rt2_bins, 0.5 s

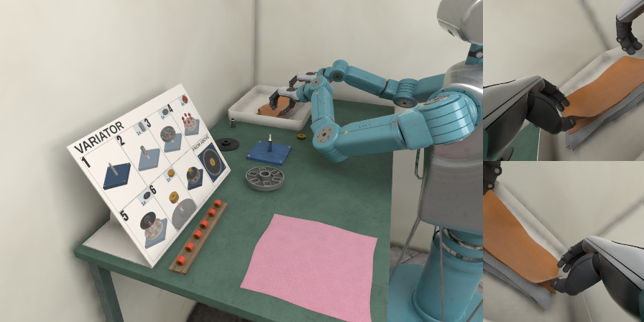R 794 -171 53, 45 1 -89, 88 19 44, 25, tips 15 27 124, 21 66 125, 4 66 125. L 738 22 52, 45 -6 -89, -88 -17 -43, 24, tips 15 -27 124, 21 -67 125, 4 -66 125. Base. Camera -34 1073 565, 59 -63 -50, -73 -68 0

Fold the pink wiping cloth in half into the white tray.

0 118 126 150 127 134 128 189 128 128 128 128 128 128 128 128 128 116 125 150 127 133 129 191 128 128 128 128 128 128 128 128 128 128 128 128
